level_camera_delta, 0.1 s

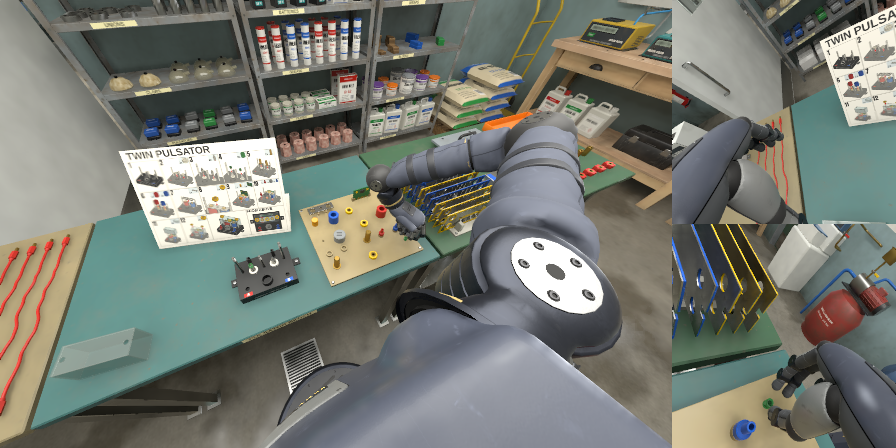R 227 571 424, 6 100 -3, 88 -7 -46, 16, tips 15 31 125, 24 63 126, 7 62 125, -10 40 66, -21 39 59. L -534 260 166, 0 100 0, 63 0 -78, 96, tips 15 12 123, 21 -106 124, 4 -106 125, -13 -107 122, -28 -104 102. Base. Head -39 51. Camera 608, 0 78 63, 100 0 0

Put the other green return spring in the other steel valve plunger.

R499510501500500500500t500500500i500501500m500499500r500500500l500500500 L500500500 B500500500 E501500
